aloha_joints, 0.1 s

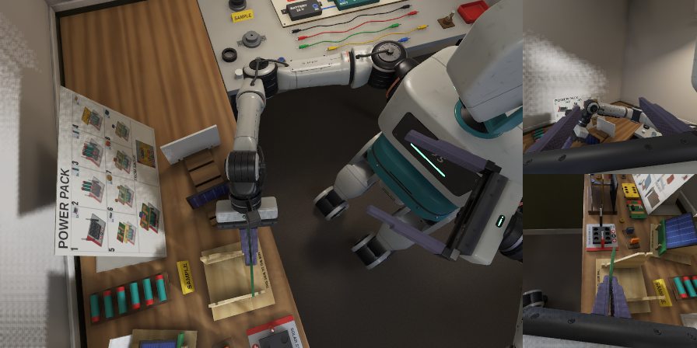R joints 80 37 -67 90 -93 72 -8, 583 -77 123, 30 49 -82, 85 -53 -1, 5. L joints 70 36 -21 140 78 -61 -135, 339 -9 437, 38 -93 -2, -90 -37 23, 128. Torso joints 313. Base. Camera 630 16 895, -24 -31 -92, -80 59 1
[1.214, 0.632, -0.372, 2.437, 1.368, -1.062, -2.357, 1.00, 1.396, 0.645, -1.167, 1.575, -1.631, 1.257, -0.132, 0.04, 0.313, 0.000, 0.000, 0.000]

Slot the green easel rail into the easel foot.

[1.213, 0.632, -0.371, 2.437, 1.368, -1.061, -2.358, 1.00, 1.355, 0.578, -1.173, 1.459, -1.577, 1.243, -0.351, 0.00, 0.313, 0.000, 0.000, 0.000]
